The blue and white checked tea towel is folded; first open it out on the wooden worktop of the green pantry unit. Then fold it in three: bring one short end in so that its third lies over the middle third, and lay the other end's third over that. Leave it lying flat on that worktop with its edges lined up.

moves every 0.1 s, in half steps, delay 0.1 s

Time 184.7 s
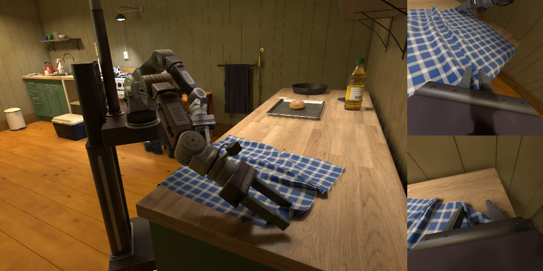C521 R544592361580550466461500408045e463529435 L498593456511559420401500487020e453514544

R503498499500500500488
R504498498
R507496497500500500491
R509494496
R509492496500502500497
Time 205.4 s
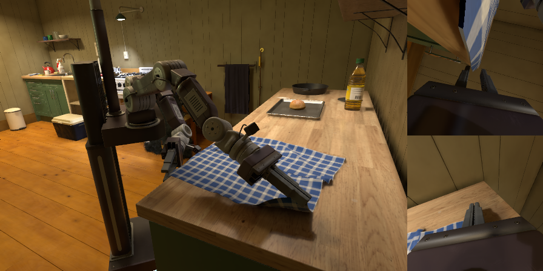C521 R553582360567542439433500426002e473520445 L465597420488517402498401483030e446545527

hold
L499498502500500500496
L499498502
L498498503500500500496
hold
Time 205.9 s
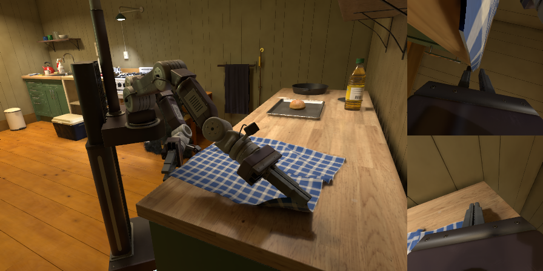C521 R553582360567542439433500426002e473520445 L465597420488517402498401483018e446545527

L499498502500500500496
hold
L498498503500500500496
L498498503
L499498502500500500497
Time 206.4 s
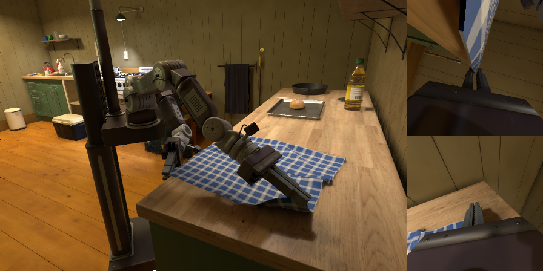C521 R553582360567542439433500426002e473520445 L465597420488517402499401483010e446545527

hold
L498498503500500500497
hold
hold
L499506502
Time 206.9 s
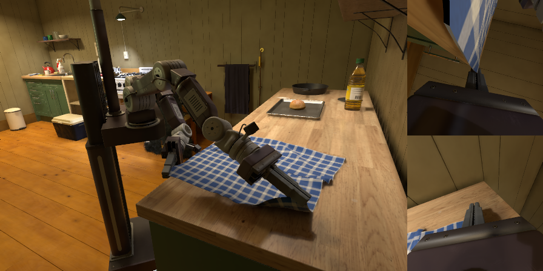C521 R553582360567542439433500426002e473521445 L465596420488516402498401484002e446545527

hold
L498506503503500499505
hold
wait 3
R501496505504498505507 L500494504504498509507
R504494509508496510500 L500484504509496517500
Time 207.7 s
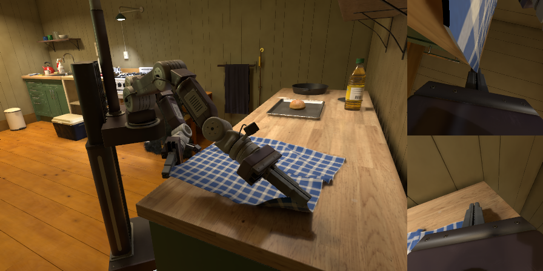C521 R553582360567544440433500426002e473520445 L465596420488517402500401483002e446544528

R504490509510494511500 L500478507509496517500
R501488510508496510500 L501476510505496515500
R501488510507496509500 L504478512505496515500
R504488512507496509500 L505478515505496515500
R506488513508496510500 L508476521506494517500
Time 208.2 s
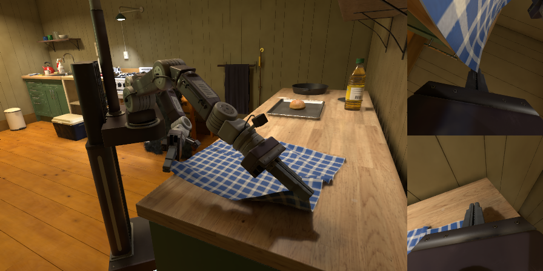C521 R555579362565554446436500423002e473520445 L467591422489522403516404477002e446535529

R509486517509496512500 L514470527507494520500
R508482519508494514500 L518466532507492523500
R508480521504494512500 L521466536509492524500
R512480523502494508500 L521466538508490526500
R516478524500492504500 L523466539508490526500
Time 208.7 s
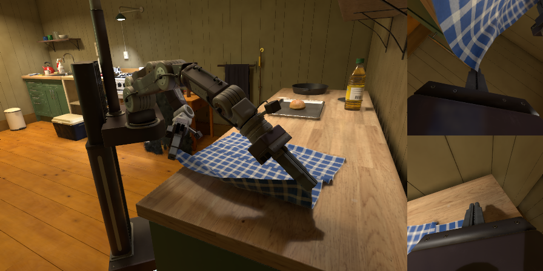C521 R558575366562563452440498420002e475520447 L472583430492526404538412473002e448523534

R519476527496492502500 L525466540507488527500
R520476528493490503500 L527466541509486528500
R523476532493490503500 L527466541509486528500
R526474534495490504500 L529466541507484527500
R528476535493490503500 L530468543506482529500
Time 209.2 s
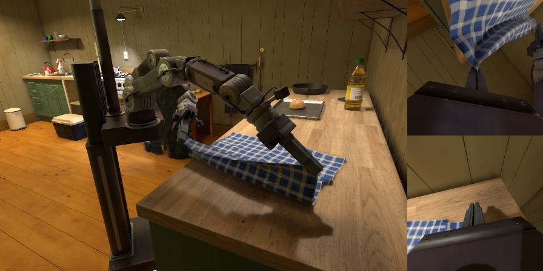C521 R565569373563563455448492415002e478518450 L480574441497532405563427473002e449511542

R528478535492488505500 L532470544506480529500
R529482538491488504500 L532476544504480528500
R530484536491488504500 L532482544504480528500
R531488537491488504500 L531486546504480528500
R530492539492488505500 L531490546502480527500
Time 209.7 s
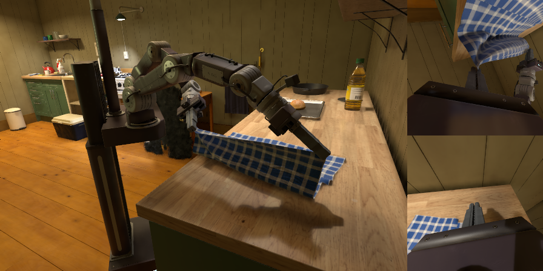C521 R573565383565563457457483411002e481516454 L489568453505536407584448484002e448503549

R530496539491488504500 L532492547500480528500
R532496540491488504500 L531494549500478528500
R534494541489488503500 L531496549500478528500
R534494541490488501500 L533496550500478528500
R532496540490488501500 L530498551500478528500
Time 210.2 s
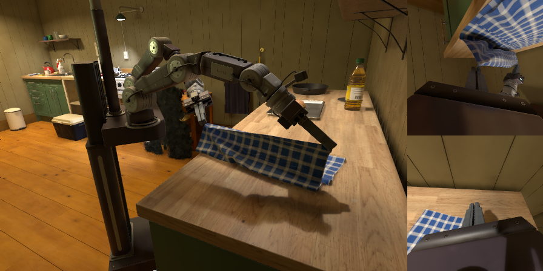C521 R582565394567562459468475409002e485517459 L499567465514537408596471503003e450500556

R533496538489486503500 L529496550498476527500
R533496538487486502500 L530498548498476527507
R534496537487486499500 L530500548497476528500
R532498536487486499500 L528504547495476527500
R531502535488488500500 L527506544494476526500
